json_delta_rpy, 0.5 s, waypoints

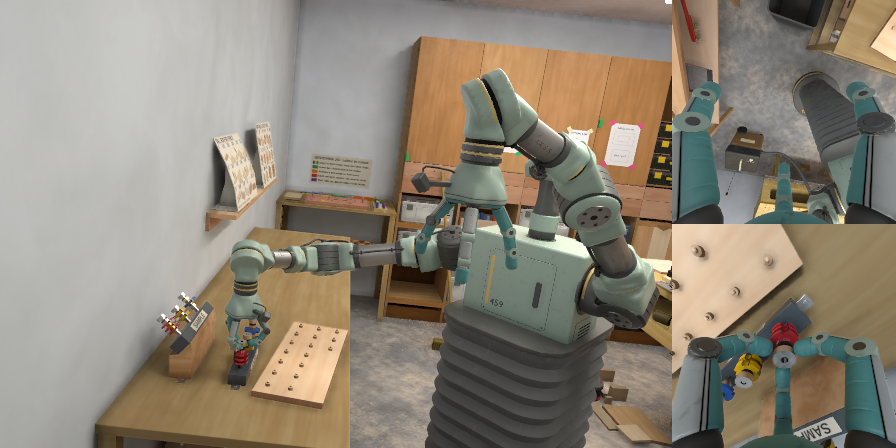R 521 -503 89, 0 0 -100, 87 -50 0, 27, tips 0 -22 132, 17 11 132, -20 10 132. L 562 113 504, 0 0 -100, 0 -100 0, 142, tips 0 82 147, 71 -41 147, -71 -41 147. Base. Camera 1254 514 711, -69 -69 -22, -72 69 10

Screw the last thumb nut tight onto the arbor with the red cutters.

{"right": {"position": {"x": 0.8, "y": 0.7, "z": 0.8}, "rotation": {"roll": 0.0, "pitch": -0.2, "yaw": 39.1}, "grip": 0.21, "thumb": {"thumb_x": 0.0, "thumb_y": -1.0, "thumb_z": 1.0}, "index": {"index_x": 2.0, "index_y": 0.9, "index_z": 0.5}, "middle": {"middle_x": 0.0, "middle_y": 1.0, "middle_z": 0.5}}, "left": {"position": {"x": -0.2, "y": 0.2, "z": 0.1}}, "base": {"forward": -0.1, "left": 0.0, "turn_left": 0.0}}
